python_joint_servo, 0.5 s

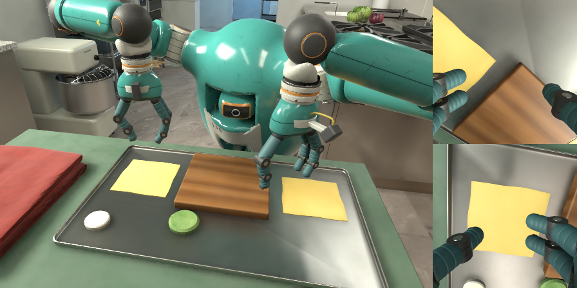R joints 131 54 -78 108 110 -90 -43, 442 -47 100, 0 1 -100, -58 82 1, 41, tips 0 -29 145, 12 28 147, -12 28 147. L joints 95 88 -39 122 -72 105 35, 415 273 107, 1 -1 -100, 90 -44 1, 74, tips 0 46 145, 12 -45 146, -12 -45 146. Torso joints 368. Camera 865 404 427, -73 -46 -50, -54 84 2
right.servo_j([2.292, 0.948, -1.365, 1.878, 1.922, -1.565, -0.746])
right.gripper.move(0.041)
right.move_thumb(0.000, -0.029, 0.145)
right.move_index(0.012, 0.028, 0.147)
right.move_middle(-0.012, 0.028, 0.147)
left.servo_j([1.656, 1.529, -0.686, 2.122, -1.252, 1.838, 0.615])
left.gripper.move(0.074)
left.move_thumb(0.000, 0.046, 0.145)
left.move_index(0.012, -0.045, 0.146)
left.move_middle(-0.012, -0.045, 0.146)
torso.move(0.368)

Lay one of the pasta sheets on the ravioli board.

right.servo_j([2.334, 1.055, -1.444, 1.935, 1.953, -1.520, -0.087])
right.move_thumb(0.000, -0.030, 0.145)
right.move_index(0.012, 0.029, 0.147)
left.servo_j([1.735, 1.474, -0.793, 1.948, -1.320, 1.844, 0.014])
torso.move(0.371)
